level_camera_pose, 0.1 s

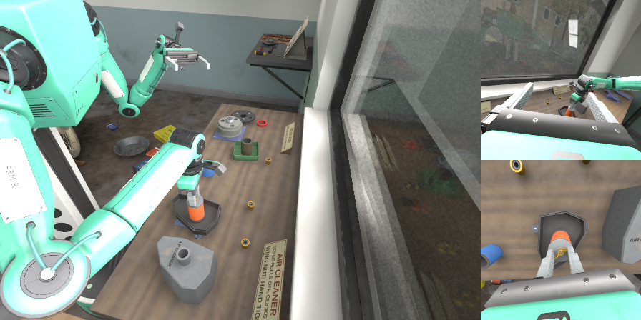R -129 578 503, -1 100 0, -11 -1 -99, 28. L -162 297 858, 57 7 -82, -81 -14 -57, 110. Camera 1414, 2 64 77, 100 -2 0
R468645376499600500489499401028 L459574464557507418419486443110

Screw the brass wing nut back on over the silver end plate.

R468645376499600500490500401042
